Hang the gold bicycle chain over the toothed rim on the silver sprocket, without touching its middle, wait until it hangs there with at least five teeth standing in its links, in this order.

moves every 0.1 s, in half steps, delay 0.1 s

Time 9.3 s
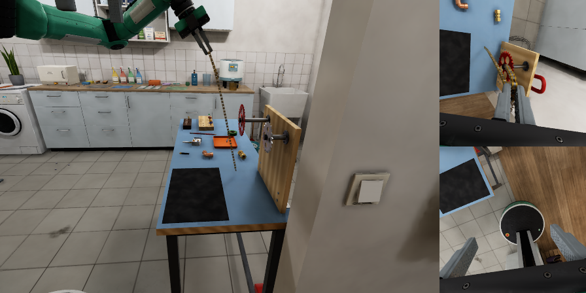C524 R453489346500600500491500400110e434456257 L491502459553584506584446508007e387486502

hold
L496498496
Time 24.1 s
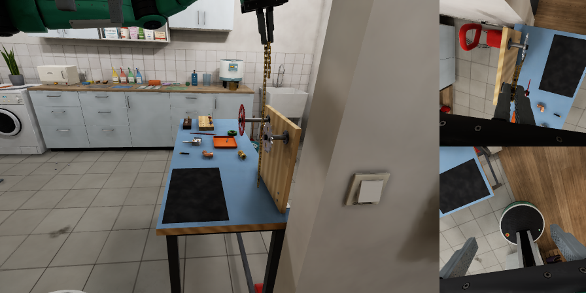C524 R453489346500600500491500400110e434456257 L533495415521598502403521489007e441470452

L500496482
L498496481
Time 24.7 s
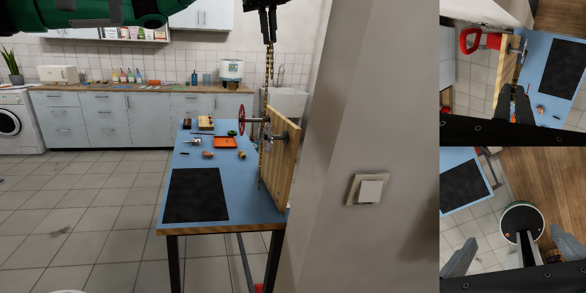C524 R453489346500600500491500400110e434456257 L534496410521598502403521489007e442469449

L497496487
L497496487
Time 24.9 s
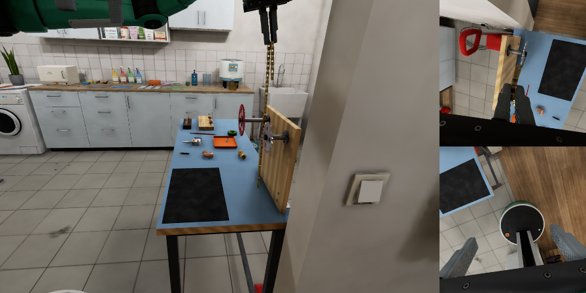C524 R453489346500600500491500400110e434456257 L534496409521598502403521489007e442470448

hold
L496496494
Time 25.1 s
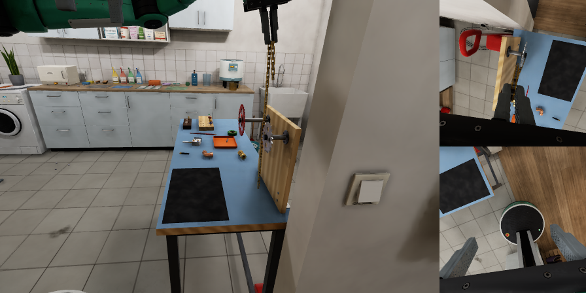C524 R453489346500600500492500400110e434456257 L534496408521598502403521489007e442469447

hold
hold
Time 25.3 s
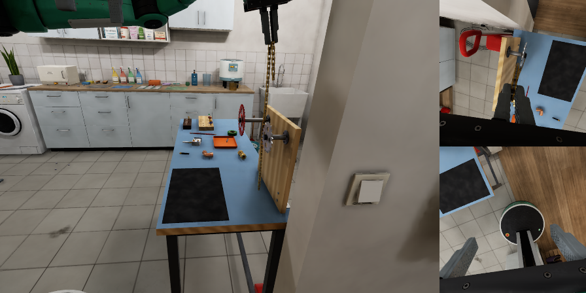C524 R453489346500600500492500400110e434456257 L534496408521598502403521489007e443469447

hold
hold
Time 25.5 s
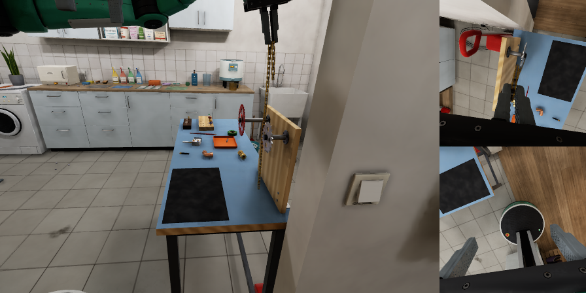C524 R453489346500600500492500400110e434456257 L534496408521598502403521489007e443469447

hold
hold
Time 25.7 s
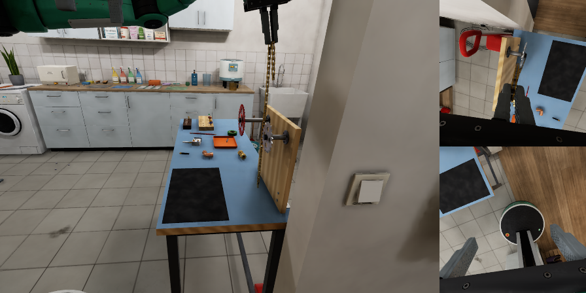C524 R453489346500600500492500400110e434456257 L534496408521598502403521489007e443469447

hold
hold
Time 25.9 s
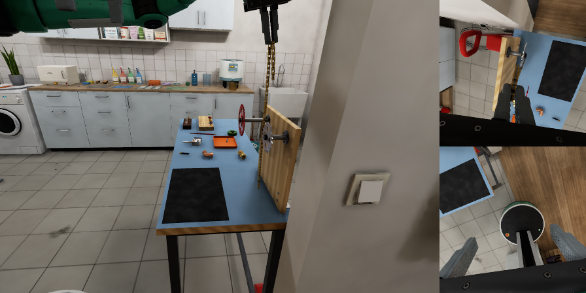C524 R453489346500600500491500400110e434456257 L534496408521598502403521489007e443469447

hold
hold
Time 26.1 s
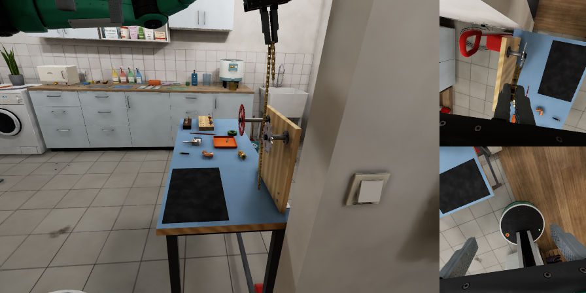C524 R453489346500600500491500400110e434456257 L534496408521598502403521489007e443469447

hold
hold
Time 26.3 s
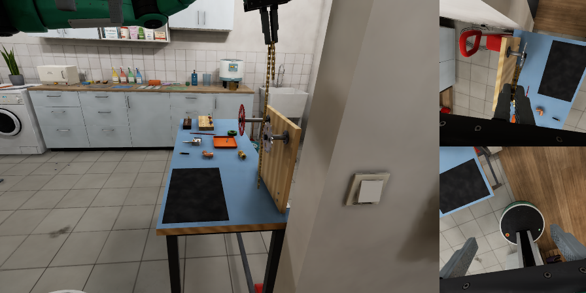C524 R453489346500600500491500400110e434456257 L534496408521598502403521489007e443469447

hold
hold
